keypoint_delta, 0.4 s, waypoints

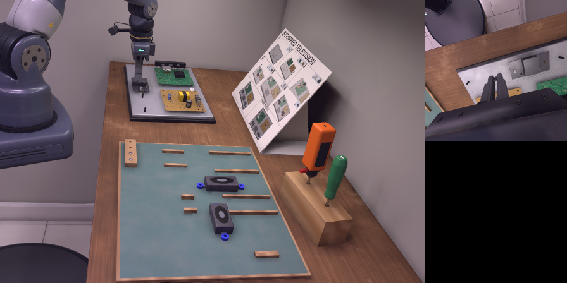R -163 538 1335, 0 100 0, -21 0 98, 7. Base. Camera 635, 7 48 87, 99 -14 0

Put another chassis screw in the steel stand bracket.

R490516615497499508501499493 B500500500
